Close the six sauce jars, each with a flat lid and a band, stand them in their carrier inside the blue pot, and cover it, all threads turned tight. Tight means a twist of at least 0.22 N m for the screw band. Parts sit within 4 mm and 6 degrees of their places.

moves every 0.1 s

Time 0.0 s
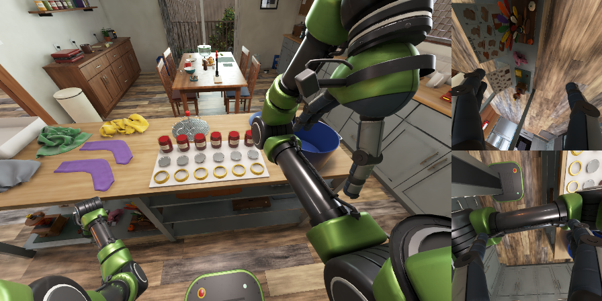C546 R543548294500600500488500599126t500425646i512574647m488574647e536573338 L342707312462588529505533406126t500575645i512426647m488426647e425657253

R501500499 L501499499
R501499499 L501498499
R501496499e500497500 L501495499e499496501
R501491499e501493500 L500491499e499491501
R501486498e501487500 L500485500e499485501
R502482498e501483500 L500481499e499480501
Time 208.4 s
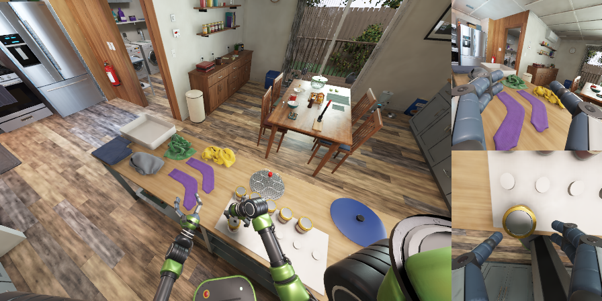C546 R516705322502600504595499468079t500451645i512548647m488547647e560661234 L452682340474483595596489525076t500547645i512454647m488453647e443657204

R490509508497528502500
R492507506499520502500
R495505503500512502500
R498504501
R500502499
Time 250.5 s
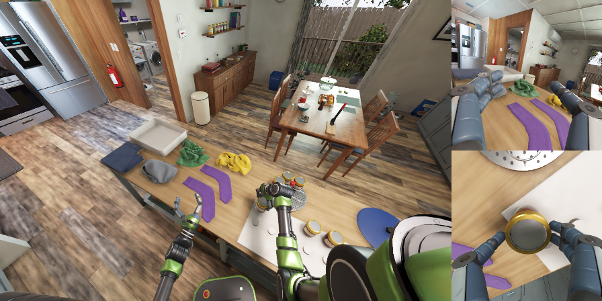C546 R557717353501600499553499415070t500457645i512544647m488544647e556662253 L452682340474484595596489525076t500547645i512454647m488453647e443657204

Ri500495500m500495500
Rt500505500i500496500m500496500
Rt500516498i500488499m500488499
Rt500527494i500480497m500480497
Rt500528493i500478496m500478496
Rt500526494
R500496498t500522496i500482498m500481498
R500492498t500519497i500484498m500484498
R501485499t500516497i500486498m500486498
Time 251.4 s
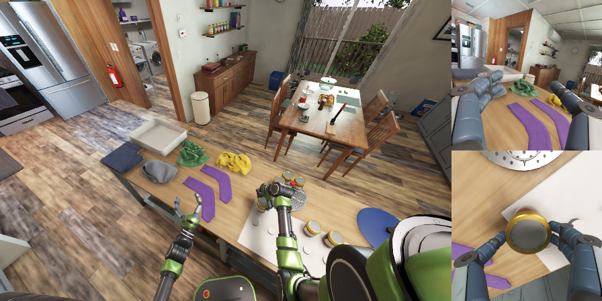C546 R557717353501600499553499415064t500461645i512542647m488542647e556662252 L452682339474484595596489525076t500547645i512454647m488453647e443657204

R502478501t500515498
R511473505501498500500i500487499
R525471513501496500500t500515498m500487499
R541475522500494500500
R555482530500492500500
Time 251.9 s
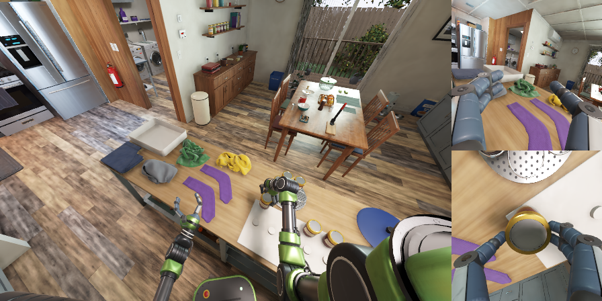C546 R564707357501600500556500417065t500460645i512542647m488542647e557661258 L452682340474483595596489525076t500547645i512454647m488453647e443657204

R561490533500491500500
R562494533500491500500
R554495528500492500500
R542495522500493500500
R527497514
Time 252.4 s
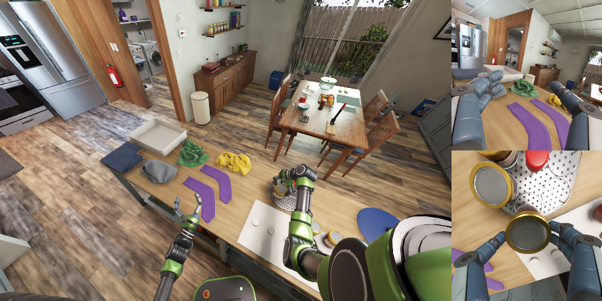C546 R586705369500600499565500424065t500460645i512542647m488542647e566656276 L452682339474484595596489525076t500547645i512454647m488453647e443657203

R514499507t500516497i500486498m500486498
R505501502
hold
R499500499
hold
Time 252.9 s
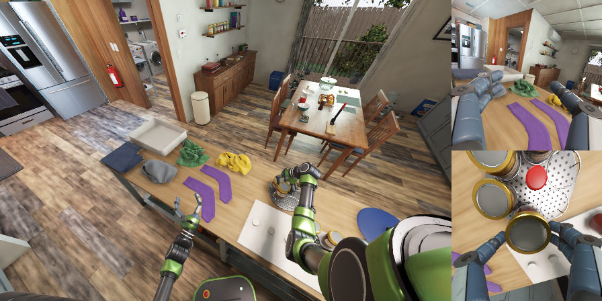C546 R590706372500600499567500426064t500460645i512542647m488542647e569655279 L452682339474484595596489525076t500547645i512454647m488453647e443657203

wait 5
R499497498
hold
hold
Rt500515498i500487499m500487499
hold
hold
R498500498
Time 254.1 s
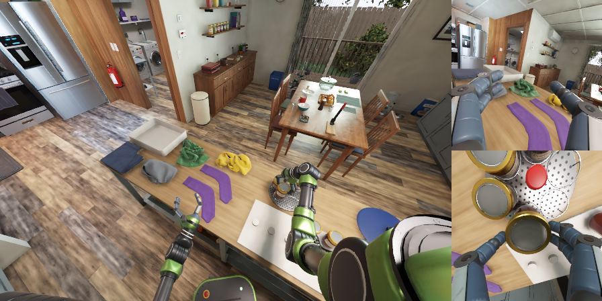C546 R590706371500600499567500426065t500460645i512542647m488542647e568655279 L452682339474484595596489525076t500547645i512454647m488453647e443657203

R498503498
R498506498
R499508498
R499510499
R499512499
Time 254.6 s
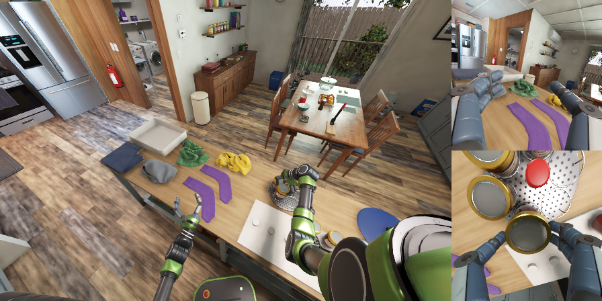C546 R590709371500600499567499426065t500460645i512542647m488542647e568655278 L452682339474484595596489525076t500547645i512454647m488453647e443657203

R499514499
R499515499
R499514499
R499511499t500516498i500486498m500486498
hold
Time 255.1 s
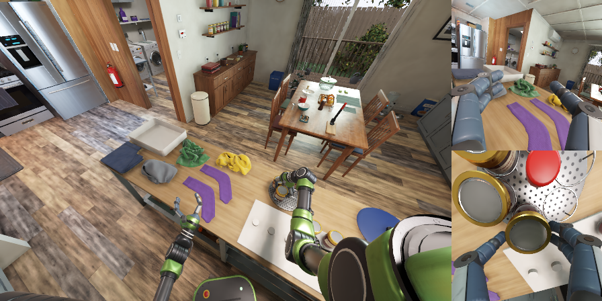C546 R590716371500600499567499426065t500460645i512542647m488542647e568655278 L452682339474484595596489525076t500547645i512454647m488453647e443657203

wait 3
R499499498t500508499i500493499m500493499
R499498498t500501500i500500501m500500501
R499496498t500499500i500502500m500502500
R499492499t500497500i500503500m500503500
R500485499t500496500i500503500m500503500
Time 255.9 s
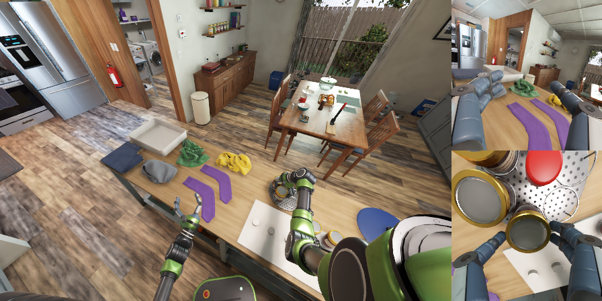C546 R590717371500600500567500426068t500458645i512544647m488544647e568655278 L452682339474484595596489525076t500547645i512454647m488453647e443657203

R500479498t500494500i500504500m500504500
R503477492500501500500i500502500m500502500
R508478484500502500500
R518481468500506500500t500499500
R527483452500509500500
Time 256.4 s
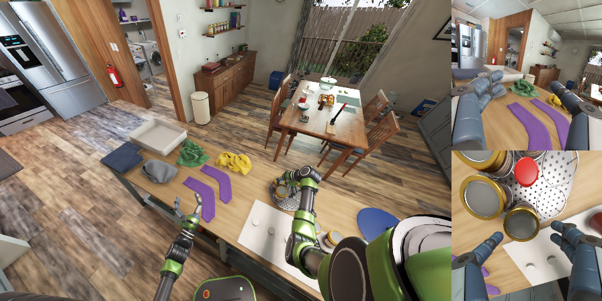C546 R592708367500600500565500424077t500452645i512547647m488547647e568656275 L452682339474484595596489525076t500547645i512454647m488453647e443657203

R534488438500511499500
R538492431500512499500
R540497428500513500500
R540499428500513500500
R539501430499513500500
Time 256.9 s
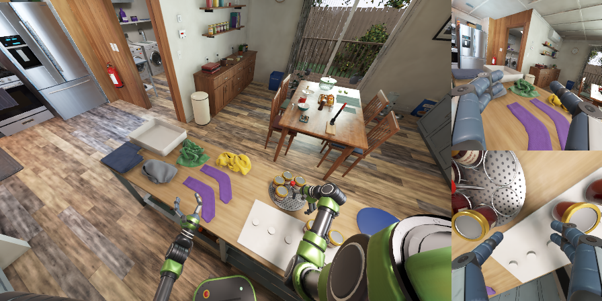C546 R608705341500600501551501414077t500452645i512547647m488547647e564661258 L452682340474483595596489525076t500547645i512454647m488453647e443657204

R536503435499512499500
R529507448499510499500
R521510462499508499500
R512510479
R505508490499503500500
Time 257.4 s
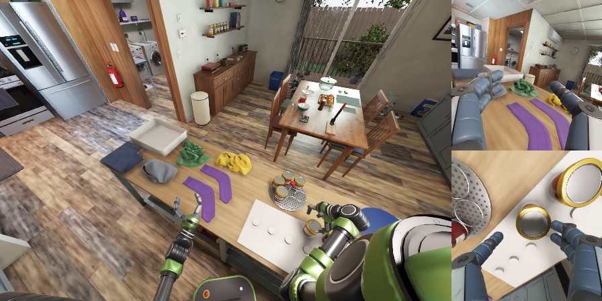C546 R619707322501600500540500408077t500452645i512547647m488547647e560662251 L452682340474483595596489525076t500547645i512454647m488453647e443657204

hold
R500502499
hold
hold
hold
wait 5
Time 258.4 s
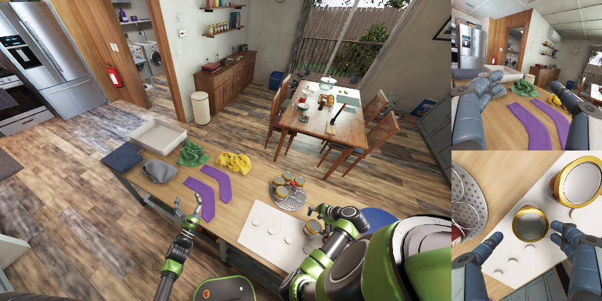C546 R620709321501600499538499408077t500452645i512547647m488547647e559662251 L452682340474483595596489525076t500547645i512454647m488453647e443657204

R500507498t500499500i500501499m500501499
R501514497
R501521497i500501500m500501500
R501521497
R500516498
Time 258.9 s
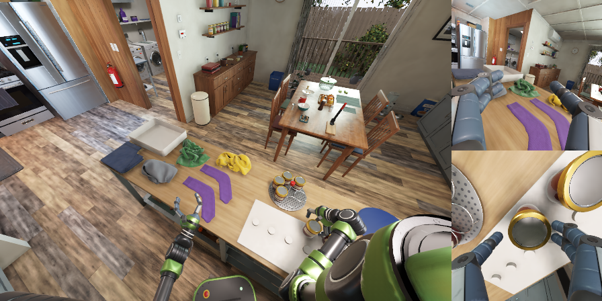C546 R620716320501600499538499408079t500451645i512548647m488548647e559662250 L452682340474483595596489525076t500547645i512454647m488453647e443657204

hold
hold
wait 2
Rt500506500i500495500m500495500
hold
Rm500495500
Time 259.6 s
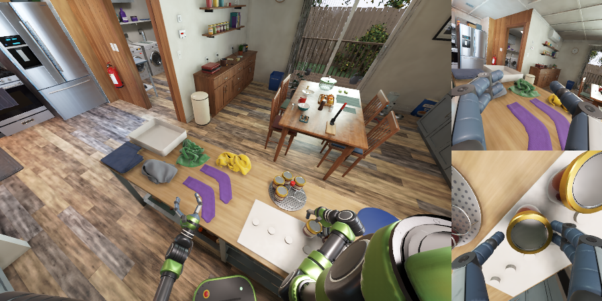C546 R620717320501600499538499408073t500455645i512545647m488545647e559662250 L452682340474483595596489525076t500547645i512454647m488453647e443657204

Rt500501500i500500499m500499500
Rt500507500i500495500m500495500
Rt500517498i500487499m500487499
Rt500527494i500478497m500478497
Rt500527493i500478497m500477497
Ri500477497m500477497
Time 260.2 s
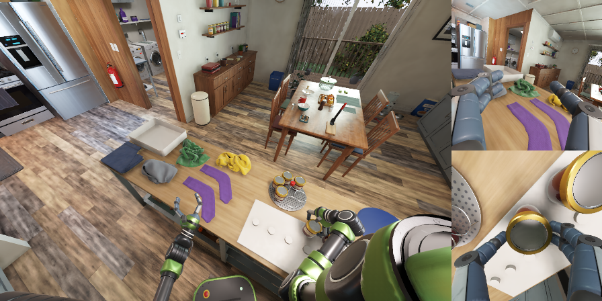C546 R620717320501600499538499407064t500462645i512543646m488543647e559662250 L452682340474483595596489525076t500547645i512454647m488453647e443657204

Rt500522495i500480497m500479497
R499496499t500519497i500482498m500482498
R499492499t500517497i500483498m500483498
R499485500t500516497i500484498m500484498
R499476503t500515498i500485499
R495472514501501500500m500485499
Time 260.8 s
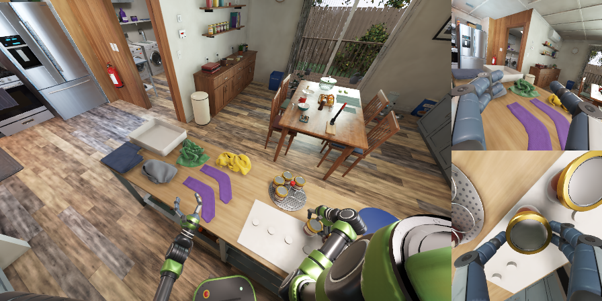C546 R620714320501600499538499407064t500461645i512543646m488543647e559662250 L452682340474483595596489525076t500547645i512454647m488453647e443657204

R489470533501502500500i500486499
R483476552500503500500m500486499
R478483567500504500500
R476490574500505500500
R476494574501505500500
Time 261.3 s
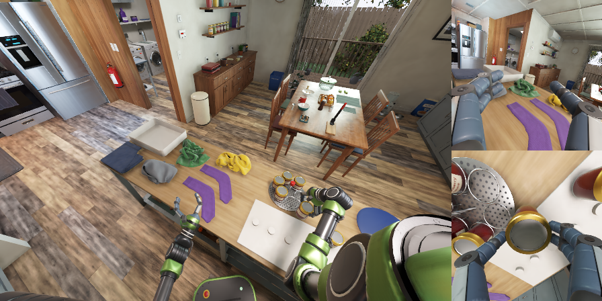C546 R613706344501600499533499406064t500461645i512542647m488542647e565661259 L452682340474484595596489525076t500547645i512454647m488453647e443657204

R479495565501504500500
R483495551501503500500
R488497533
R493499517
R497501506501501500500
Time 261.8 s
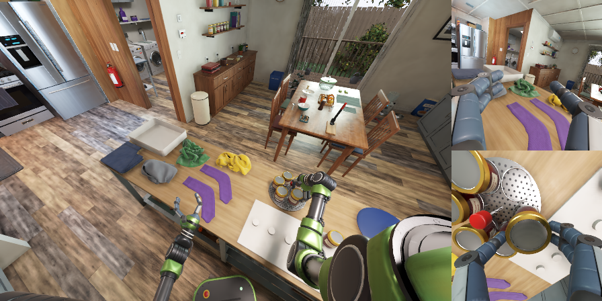C546 R607705361501600499530499405064t500461645i512542647m488542647e569658270 L452682339474484595596489525076t500547645i512454647m488453647e443657203

hold
R499500499
hold
hold
hold
R499501499
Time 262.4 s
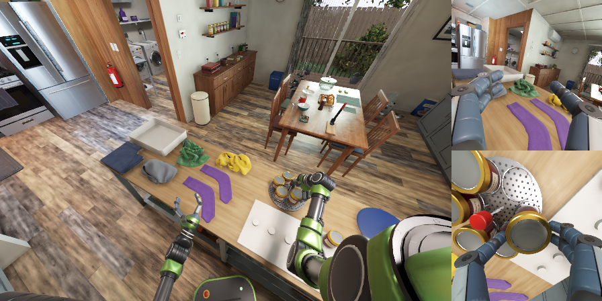C546 R607706361500600500529500404064t500461645i512542647m488542647e569658270 L452682339474484595596489525076t500547645i512454647m488453647e443657203

R499503500
R499506500499500501500
R499507500
R500510499
R500512499
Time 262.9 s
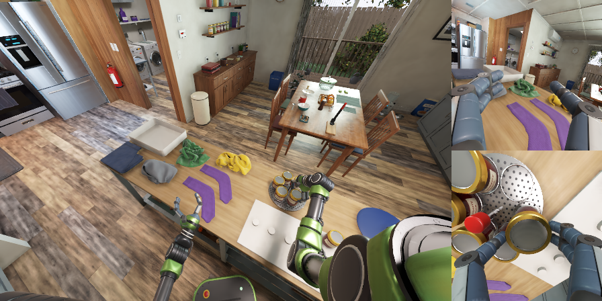C546 R607709361499600499529499404064t500461645i512542647m488542647e569658271 L452682339474484595596489525076t500547645i512454647m488453647e443657203

R500514499
R499515499
R499514499
R499511499
R499506499
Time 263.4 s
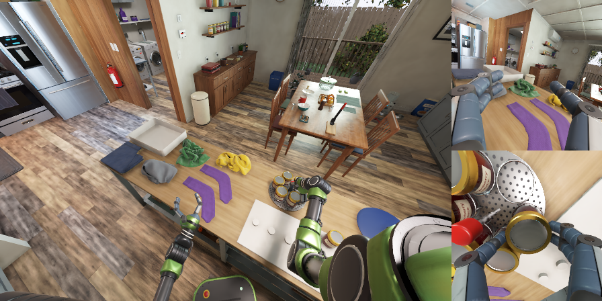C546 R607716362499600499529499404064t500461645i512542647m488542647e569658271 L452682339474484595596489525076t500547645i512454647m488453647e443657203

hold
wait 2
Rt500508499i500493499m500493499
Rt500501500i500500501m500500501
R499495499t500499500i500502500m500502500
R499492499t500497500i500503500m500503500
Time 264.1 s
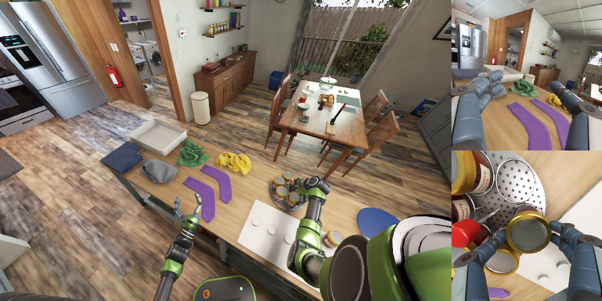C546 R607716362500600499529499404068t500459645i512544647m488545647e569658271 L452682339474483595596489525076t500547645i512454647m488453647e443657203

R499485499t500496500i500503500m500503500
R499479498t500493500i500504500m500504500
R500474497t500495500i500502500m500502500
R502473494500499500500i500500499m500500499
R511478480500497499500
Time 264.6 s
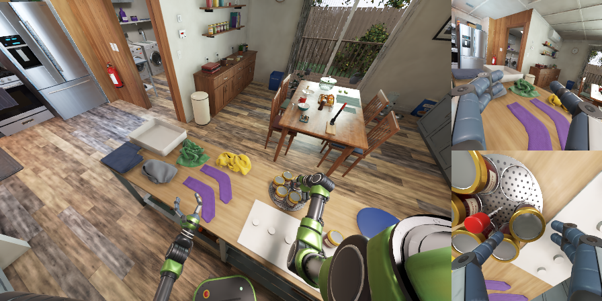C546 R608708361500600499530499405077t500453645i512547647m488547647e569658271 L452682339474483595596489525076t500547645i512454647m488453647e443657204

R522484462500496499500i500499500
R532491446500495500500
R538496437500495500500
R540498433500494500500
R541499432500494500500
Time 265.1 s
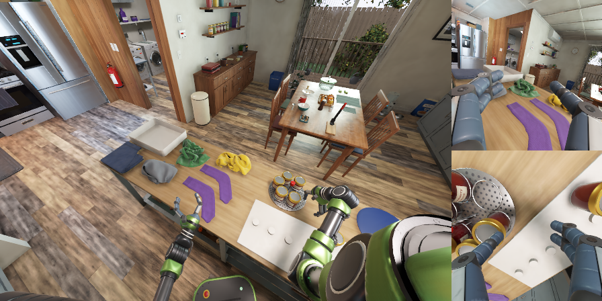C546 R620705342500600500536500407077t500453645i512546647m488547646e569660262 L452682339474483595596489525076t500547645i512454647m488453647e443657204

R540500432500494500500
R540500433500495499500
R538501435499495499500
R535502440499495499500
R528506453499496500500
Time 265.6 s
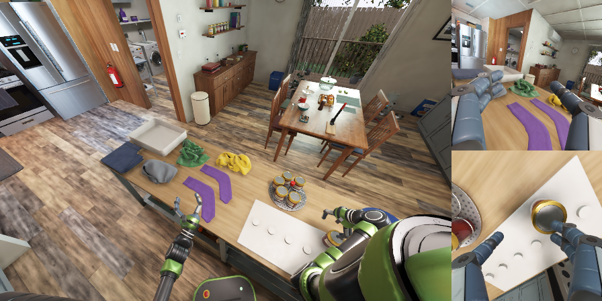C546 R638705313501600500544500410077t500453645i512546647m488547646e570660256 L452682340474483595596489525076t500547645i512454647m488453647e443657204

R520510467500497500500
R511510481499498500500
R504507491
R500504497
R499501499
